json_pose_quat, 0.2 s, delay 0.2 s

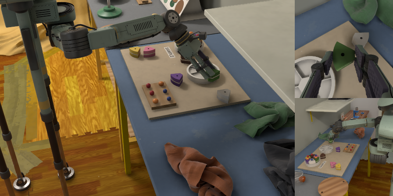R 752 -338 101, 56 -39 -74, -57 -82 0, 41. Base. Camera 229 -1541 911, 18 79 -59, 97 -24 -3
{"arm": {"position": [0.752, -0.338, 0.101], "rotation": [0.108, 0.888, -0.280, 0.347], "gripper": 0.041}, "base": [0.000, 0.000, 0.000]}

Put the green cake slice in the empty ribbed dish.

{"arm": {"position": [0.764, -0.314, 0.102], "rotation": [0.163, 0.833, -0.418, 0.325], "gripper": 0.033}}
